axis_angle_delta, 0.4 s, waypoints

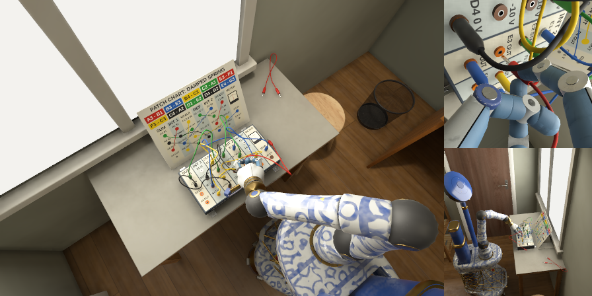R 458 105 98, 60 -36 -72, 62 -35 70, 17, tips 0 28 102, 10 3 146, -9 6 146. Base. Camera 267 357 995, 30 -22 -93, -58 -82 1

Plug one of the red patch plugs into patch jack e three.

position: 0.1 0.3 -0.5; gripper: 1.9; thumb: 0.0 0.0 0.0; index: -2.1 0.0 -1.1; middle: 2.2 -0.6 -1.3
